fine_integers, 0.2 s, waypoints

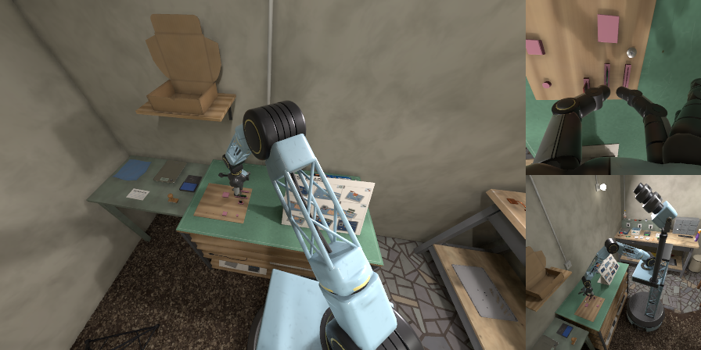R 604 522 893, 9 1 -100, 99 10 9, 9, tips 0 -17 176, 30 124 157, 0 15 178, -30 124 157. Base. Head 15 48. Camera 16 224 1740, 65 17 -74, 26 -97 0
60382,52206,89253,20640,22849,1118,915,0,-1738,17558,3034,12423,15718,0,1508,17799,-3035,12417,15700,0,0,0,2600,8361

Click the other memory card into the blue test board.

59636,52224,88422,20642,22841,1085,925,0,-1670,17550,3034,12450,15693,0,1518,17795,-3034,12395,15736,-1,0,1,2605,8362
